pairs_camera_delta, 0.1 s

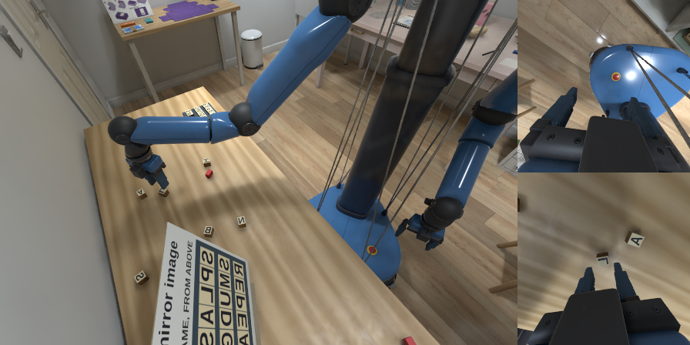R -333 32 780, 6 63 78, -93 -26 28, 38. L 580 250 881, 6 63 77, -84 -38 38, 94. Base. Camera 1448, -6 -63 -77

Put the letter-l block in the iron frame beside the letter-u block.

R: position x=+0 y=+3 z=+4 grip=+1 | L: position x=+0 y=+0 z=+0 | base forward=+0 left=+0 turn_left=+0.0
